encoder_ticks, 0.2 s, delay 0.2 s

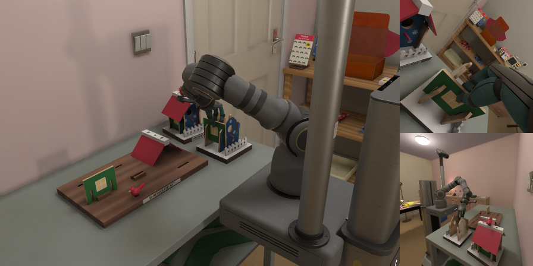R joints -51 53 -70 109 10 40 77, 463 -153 124, 2 -10 -99, 2 -99 10, 0, tips 12 33 105, 18 45 106, 1 44 104. Torso joints 574. Base. Camera -310 777 688, 60 -66 -45, -75 -66 -3
1467,2653,1246,3293,2165,2503,2920,0,12,33,105,18,45,106,1,44,104,574,0,0,2048

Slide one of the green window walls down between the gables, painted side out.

1473,2657,1254,3295,2173,2487,2925,0,19,74,77,14,16,88,4,33,98,574,0,0,2048
